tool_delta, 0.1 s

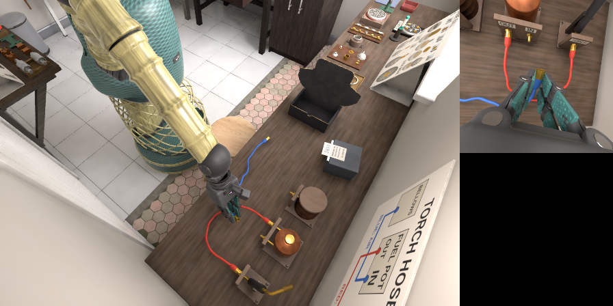R -8 758 229, 17 94 -31, -72 -9 -69, 15. Base. Camera 889, -1 86 51, 100 2 0

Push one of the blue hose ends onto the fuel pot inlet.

R503496509498497495485
